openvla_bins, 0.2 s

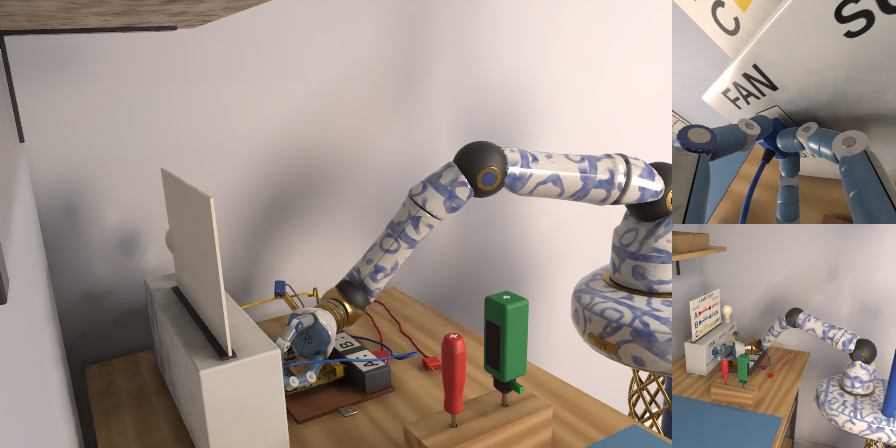R -92 209 858, -48 29 -83, -21 88 43, 13, tips 0 -20 146, 2 1 138, -15 15 146. Base. Camera 520, -6 -96 -26

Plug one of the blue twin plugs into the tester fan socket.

128 128 128 128 128 128 0 129 128 129 125 127 126 129 131 129 128 128 128
